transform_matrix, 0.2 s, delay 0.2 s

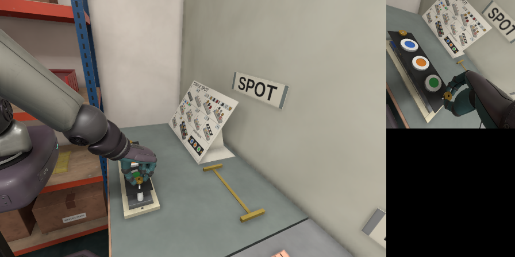R 365 -58 112, 0 0 -100, 91 42 0, 17, tips 15 30 124, 24 62 125, 6 61 125, -10 43 56, -22 42 51. Base. Camera 320 -479 472, 40 81 -43, 91 -40 7
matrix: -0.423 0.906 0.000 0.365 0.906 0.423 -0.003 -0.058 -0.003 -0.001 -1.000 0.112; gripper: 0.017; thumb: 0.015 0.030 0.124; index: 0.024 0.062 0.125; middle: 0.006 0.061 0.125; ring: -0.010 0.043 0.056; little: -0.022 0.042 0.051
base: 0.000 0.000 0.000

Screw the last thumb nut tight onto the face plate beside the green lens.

matrix: -0.423 0.906 0.001 0.365 0.906 0.423 -0.003 -0.058 -0.003 -0.001 -1.000 0.101; gripper: 0.001; thumb: 0.015 0.039 0.122; index: 0.023 0.057 0.124; middle: 0.006 0.057 0.124; little: -0.021 0.041 0.051
